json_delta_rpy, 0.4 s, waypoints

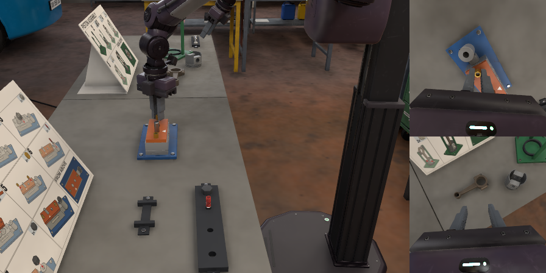R 463 -371 199, 51 -19 -84, -34 -94 0, 45. L 575 157 78, 0 0 -100, -86 51 0, 12. Base. Camera 369 1248 576, 5 -89 -46, -100 -6 0

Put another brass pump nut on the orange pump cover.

{"right": {"position": {"x": -0.1, "y": 0.9, "z": 0.4}, "rotation": {"roll": -0.1, "pitch": 0.0, "yaw": 0.0}}, "left": {"position": {"x": 0.4, "y": 0.9, "z": 0.3}, "rotation": {"roll": 0.0, "pitch": 0.1, "yaw": -0.3}, "grip": 0.25}}
